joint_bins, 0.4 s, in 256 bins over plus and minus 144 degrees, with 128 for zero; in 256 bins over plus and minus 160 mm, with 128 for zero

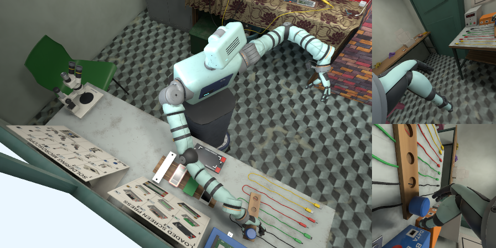R joints 68 25 -17 49 59 -55 -50, 782 -205 65, 57 -30 -77, 47 88 0, 60, tips 13 3 105, 18 76 105, 3 76 105. L joints -28 80 56 119 116 -76 49, 404 436 229, 5 -31 -95, -99 -10 -2, 81, tips 13 10 103, 18 -89 104, 3 -90 105. Torso joints 170. Base. Camera 667 -418 1159, -43 18 -89, 48 87 -5

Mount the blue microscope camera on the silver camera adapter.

127 127 128 126 128 131 125 191 128 128 128 128 128 128 128 128 128 128 128 128 128 128 128 128 255 128 128 128 128 128 128 128 128 128 128 128 128 128
